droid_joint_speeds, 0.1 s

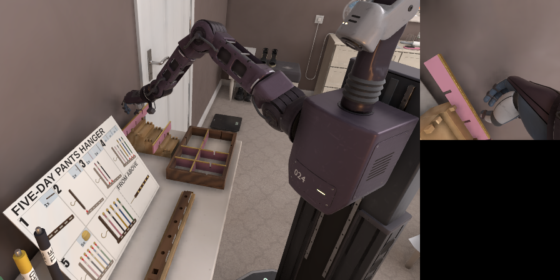R joints -21 119 -52 84 -12 -20 147, 300 -721 933, -5 -45 -89, 77 -58 25, 15, tips 13 26 105, 20 53 105, 5 53 105, -8 33 56, -18 33 50. Torso joints 645. Base. Camera 585 283 1467, -46 -70 -54, -85 52 6

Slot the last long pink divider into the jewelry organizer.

[0.00, 0.00, 0.01, 0.00, 0.01, 0.00, -0.01, 0.82, 0.000, 0.000, 0.000, 0.000, 0.000, 0.000, 0.000, 0.000, 0.000, 0.000, 0.000, 0.000, 0.000, 0.000, 0.000, 0.000, 0.000, 0.000, 0.00]
